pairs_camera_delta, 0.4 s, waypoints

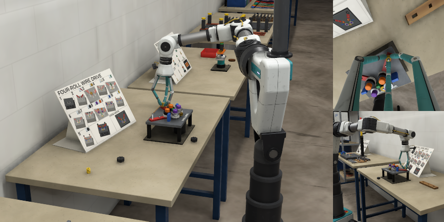R -16 -38 2419, -6 94 34, 97 -2 23, 12, tips 0 -12 199, 11 6 200, -11 6 199. Base. Camera 927, -1 -94 -35

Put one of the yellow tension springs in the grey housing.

position x=+0 y=-5 z=-2 grip=+8 thumb thumb_x=+0 thumb_y=-4 thumb_z=+0 index index_x=+4 index_y=+2 index_z=+0 middle middle_x=-4 middle_y=+2 middle_z=+0 | base forward=+0 left=+0 turn_left=+0.0
